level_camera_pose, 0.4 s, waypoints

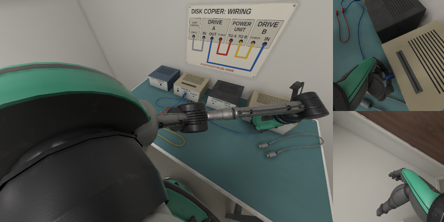R 510 27 -269, 36 -17 92, 93 8 -35, 96, tips 15 -12 123, 21 106 124, 4 106 125, -13 107 122, -28 104 102. L 418 474 283, 53 85 0, 74 -47 -49, 3, tips 17 -34 106, 18 -59 108, 6 -45 63, -10 -43 55, -22 -42 51. Base. Head 50 45. Camera 507, -6 75 66, 100 8 0
R627507183536483592593508465096t500500500i500500500m500500500r500500500l500500500 L605618321553585500574453451003t500500500i500500500m500500500r500500500l500500500 B500500500 E500500

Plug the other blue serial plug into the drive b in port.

L605618321553585500574453452004t500501500i500499500m500501500r500501500l501500500
